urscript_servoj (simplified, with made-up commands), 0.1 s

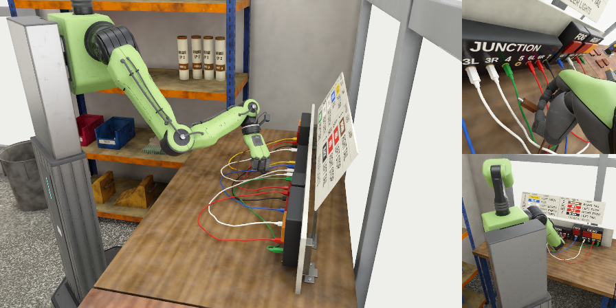R joints 12 33 92 -112 97, 422 -453 64, -1 8 -100, -29 -95 -8, 0, tips 17 40 106, 20 55 108, 6 45 63, -10 43 56. Torso joints 757. Base. Camera -386 -1290 697, 57 70 -44, 78 -63 0
servoj([0.2033, 0.5719, 1.6015, -1.9544, 1.6920])
rq_move(255)
set_thumb([0.017, 0.040, 0.106])
set_index([0.020, 0.055, 0.108])
set_middle([0.006, 0.045, 0.063])
set_ring([-0.010, 0.043, 0.056])
set_torso([0.757])
set_base([0.000, 0.000, 0.0000])

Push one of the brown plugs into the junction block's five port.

servoj([0.2801, 0.5795, 1.4356, -1.9579, 1.8749])
set_thumb([0.019, 0.052, 0.099])
set_index([0.021, 0.043, 0.100])
set_middle([0.006, 0.044, 0.064])
